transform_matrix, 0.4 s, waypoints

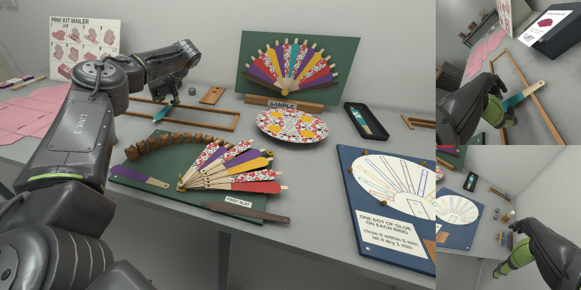R 441 -385 1163, 0 0 -100, 100 0 0, 96, tips 15 -12 123, 21 106 124, 4 106 125, -13 107 122, -28 104 102. L 526 598 896, -2 5 -100, 33 -94 -5, 21, tips 17 -22 107, 17 -72 107, 6 -44 74, -10 -40 66, -22 -39 60. Base. Head 35 40. Camera 91 49 1252, 63 44 -64, 58 -82 0
right matrix: 0.000 1.000 -0.003 0.441 1.000 0.000 0.001 -0.385 0.001 -0.003 -1.000 1.163; gripper: 0.096; thumb: 0.015 -0.012 0.123; index: 0.021 0.106 0.124; middle: 0.004 0.106 0.125; ring: -0.013 0.107 0.122; little: -0.028 0.104 0.102
left matrix: 0.945 0.325 -0.016 0.526 0.326 -0.944 0.050 0.598 0.001 -0.053 -0.999 0.896; gripper: 0.021; thumb: 0.017 -0.022 0.107; index: 0.017 -0.072 0.107; middle: 0.006 -0.044 0.074; ring: -0.010 -0.040 0.066; little: -0.022 -0.039 0.060
base: 0.000 0.000 0.000
head: 0.616 0.693

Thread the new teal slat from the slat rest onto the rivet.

right matrix: 0.000 1.000 -0.003 0.441 1.000 0.000 0.002 -0.385 0.002 -0.003 -1.000 1.163
left matrix: 0.946 0.324 -0.016 0.523 0.324 -0.945 0.050 0.602 0.001 -0.052 -0.999 0.869; little: -0.021 -0.039 0.059
